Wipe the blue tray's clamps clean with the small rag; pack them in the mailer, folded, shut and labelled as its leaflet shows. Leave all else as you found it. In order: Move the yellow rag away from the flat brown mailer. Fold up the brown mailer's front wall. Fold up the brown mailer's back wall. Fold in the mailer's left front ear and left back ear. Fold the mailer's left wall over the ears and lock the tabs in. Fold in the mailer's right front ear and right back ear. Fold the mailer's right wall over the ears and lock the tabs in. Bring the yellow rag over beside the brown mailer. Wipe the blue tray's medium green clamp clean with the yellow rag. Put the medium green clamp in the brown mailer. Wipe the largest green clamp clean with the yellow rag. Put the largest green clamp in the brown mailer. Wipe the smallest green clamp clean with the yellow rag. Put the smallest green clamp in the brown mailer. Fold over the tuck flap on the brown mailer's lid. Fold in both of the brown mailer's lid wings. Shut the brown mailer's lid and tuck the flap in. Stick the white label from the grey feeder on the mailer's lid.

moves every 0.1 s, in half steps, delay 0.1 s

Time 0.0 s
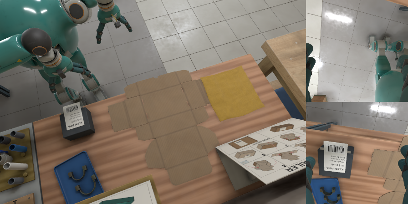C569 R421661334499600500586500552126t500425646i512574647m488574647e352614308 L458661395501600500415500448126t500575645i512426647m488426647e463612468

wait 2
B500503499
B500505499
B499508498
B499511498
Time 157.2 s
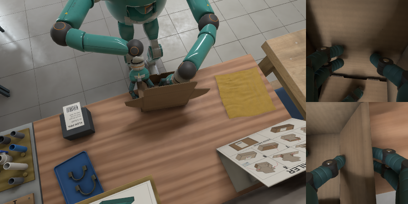C569 R489705339512582444402501481034t500474644i512525646m488526646e409650382 L515707345466594499519506402040t500529645i512472646m488472647e565664412

R489512487t500504500i500497500m500497500
R492512488t500505499i500496499m500496499 Lt500505502
R492512488t500506498i500495499m500495499
R489514487t500507498m500495499
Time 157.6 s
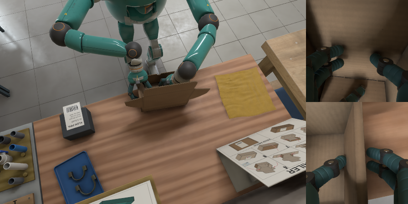C569 R487707338512582444402501480028t500476645i512521645m488522645e407651382 L515707345466594499519506402040t500529645i512472646m488472647e565664412

R487516486t500508498i500496499
R487516486t500509498m500497499
Rt500510498i500497500
R489514487t500510498i500498500m500498500 Li500496502
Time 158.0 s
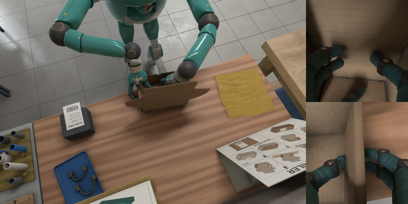C569 R487707337513582444402501480023t500477644i512517645m488517645e406651382 L515707345466594499519506402040t500529645i512472646m488472647e565664412

Rt500511498i500498500m500498500
Rt500512497i500497499m500497499
hold
Rt500513496i500496498m500497499
Rt500514496m500496499
Rt500515496i500495499
Rt500515495i500495498m500495498
Rt500516495i500494498
Rt500517494m500494498
Rt500518494i500493498 Li500495502
R487510486i500493497m500493497
R485506487t500519493i500492497
R485502487t500520492m500492497
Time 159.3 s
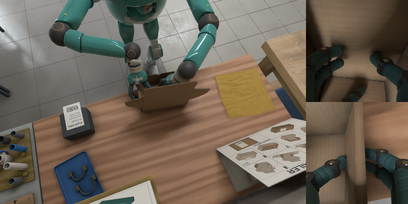C569 R487707337513582444402502479020t500478644i512515644m488515644e406651383 L515707345466594499519506402040t500529645i512472646m488472647e565664412

R485500487499504503500t500521492i500491497 L503532501
R486500489t500522492m500491497
Rt500522491i500490496 Lt500504501
Rt500522491m500490496 Li500496502
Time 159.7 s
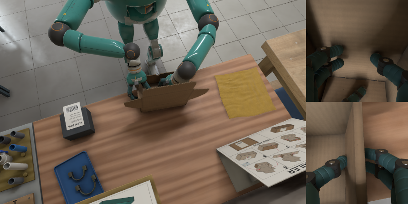C569 R486707337512582444402501480019t500479644i512515645m488515644e406651383 L514707344466594499518506402041t500529646i512471647m488472647e564664412

Rt500524490i500485494m500486495
Rt500523490i500484494m500485494
Rt500522490i500484493m500484494 Lt500503501i500497502
Rt500519491i500484493m500484493
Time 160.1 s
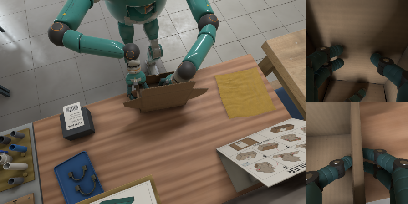C569 R484707336511582444402500481005t500489642i512511644m488511643e405651383 L515707344466594499518506402041t500530646i512471647m488472647e564664412

Ri500484493
Rt500519490m500484493 Lt500502501
R501502497t500520490i500483493m500483493
R503504496
R501506497
Li500497502
hold
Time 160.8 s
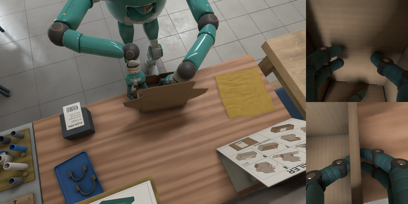C569 R484707336511582443402500481003t500489643i512510644m488510644e405651383 L515707344466594499518506402041t500530646i512471647m488472647e564664412

Li500498502
R503506496
Lt500501501
Lt500501500
hold
Rt500518491i500486493m500486494
R502512495496500500500t500513494i500490495m500490496
R501518493491502500500t500510496i500492497m500492497 Lt500500501
R502524490489502501500t500507498i500494498m500494498
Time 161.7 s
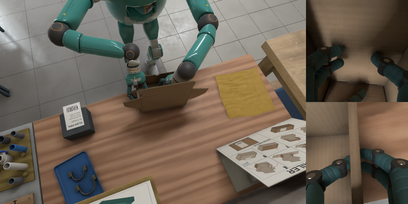C569 R484707336511581442402500481004t500489643i512510644m488510644e405652383 L515707344466594500518506402041t500530645i512472647m488472647e564664412

R502530490489502501500t500505499m500495499 Lt500499501
R501536488490502503500t500504499
R501534488490502503500t500504499i500495498 Lt500498500i500497501
R501540488489502501500t500505498i500498499m500497499
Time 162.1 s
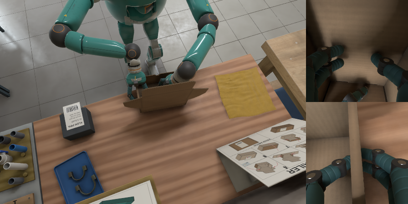C569 R484709335510575435401498483005t500489643i512510644m488511644e406653382 L515707345466594499518506402041t500530646i512472647m488472647e564664412

R501544488487502500500t500505498i500498500m500498500
R499546489t500504498i500498500e510518497
R499546489490502503500t500505498m500497499e510518497 L506534499t500497500
Ri500496499 Li500497502
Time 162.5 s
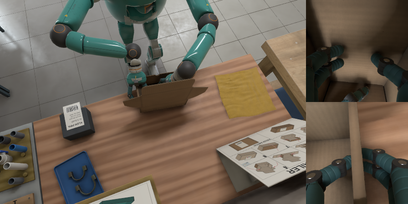C569 R485709335510574433401498484006t500489643i512511645m488512645e406653382 L515707345466594499518505402041t500530646i512472646m488472647e564664412

hold
Ri500497499 Lt500497500
Rt500504499 L506536499
Rt500507498i500495499m500495499 L506534499t500496500
Rt500514494i500489496m500489496 L506528499i500497502
R499544489t500520489i500484493m500484493 L506522499
R497542490490502503500t500520489m500484493 L506514499
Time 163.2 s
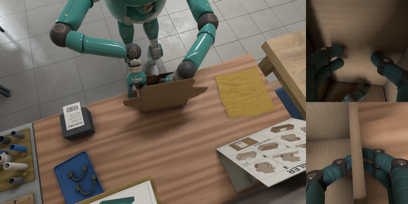C569 R485709335510574434401498483004t500490643i512511645m488511645e406653382 L515707345466594499518505402041t500530646i512472647m488472647e564664412

R497540490t500521489i500483493m500483493 L506508499
R497538490 L505500497i500496501
R497538490492502502500 L504494498
R498536492 L503488496t500501500i500499500
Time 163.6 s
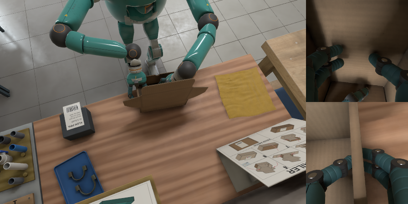C569 R485709335510574434401498483003t500490643i512510645m488511645e406653382 L515707345467594500519507402039t500527646i512470648m488472647e564664412

R498534492 L502486495t500502500i500502499
L500486496i500503499
R498532492494502501500 L498486496
R498530492 L500486496t500501500
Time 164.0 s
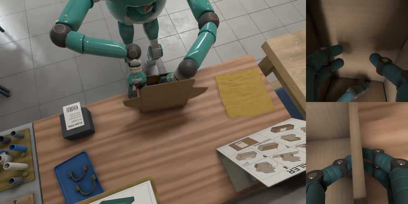C569 R485709335510574434401498483003t500490643i512510645m488511645e406653382 L515703345467594500518507402040t500528646i512471647m488472647e564662412

R499528494495502503500 L502488495
R497528495 L500488496
R497526495 L501486497
R497524495496502502500 L501486497
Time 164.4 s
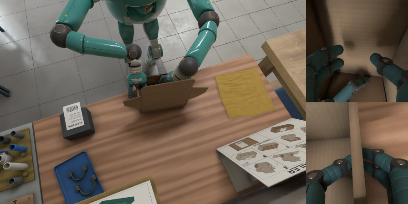C569 R485709335509575434401498484003t500490644i512510645m488511645e407653382 L515699345466594500518507402040t500529646i512472647m488472647e564660412

L500486496
R498522496498500501500 L500488496
R498520496 L501488497
L501486497
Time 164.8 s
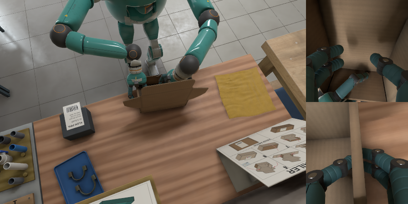C569 R485709334510575435401498483003t500490644i512510645m488511645e407653382 L515696345466594500518507402040t500529646i512472647m488472647e563658411

R498518496498502501500 L501486497
R498516496 L499486498
R498516496501500502500 L499486498
R498514496 L499486498
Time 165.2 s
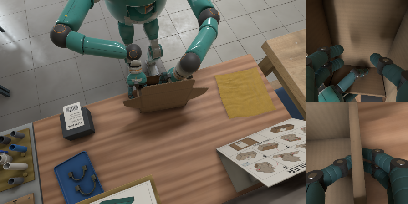C569 R485709334509575435401498484003t500490644i512510645m488511645e407653382 L515692345466594500518507402040t500529646i512472647m488472647e563656411

R496512497 L501486497
L501486497
R499510498 L499486498
R499508498503500501500 L499486498
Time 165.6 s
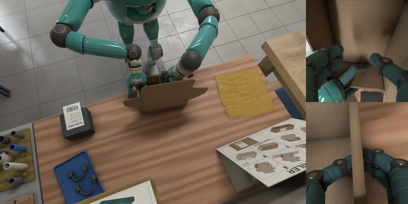C569 R485709334509575435401498484003t500490644i512510645m488510645e407653382 L515689344466594500518507402040t500529646i512472647m488472647e562654411

L501486497
R497506499 L501486497
L499484498
R497504499503500501500 L500484500
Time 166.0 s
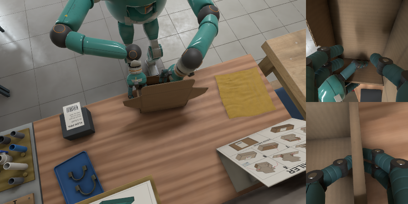C569 R485709334509576436401498484003t500490644i512510645m488510645e407652382 L515685344466594500518507402040t500529646i512472647m488472647e561651411

R500502500 L500486500
R500502500 L499486498
R499500498502500499500t500518490i500485493m500485493 L503484501499498498500
R492500488502498499500t500514493i500489495m500489495 L515484513496496495500
